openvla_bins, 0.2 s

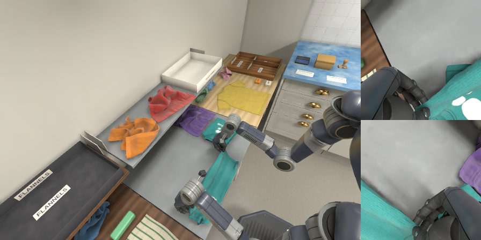R 248 177 1040, 40 78 48, -74 -4 67, 0, tips 16 43 122, 21 58 125, 4 57 125, -12 53 122, -28 55 109. L 51 407 837, 40 78 48, 74 4 -67, 1, tips 16 -41 123, 21 -57 125, 4 -57 125, -13 -52 122, -27 -54 109. Base. Camera 978, -8 -70 -71

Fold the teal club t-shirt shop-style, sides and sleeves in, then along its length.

124 130 136 127 131 125 0 128 128 128 128 128 128 128 128 128 128 128 128 128 128 128 124 130 135 127 132 124 0 128 128 128 128 128 128 128 128 128 128 128 128 128 128 128 128 128 128
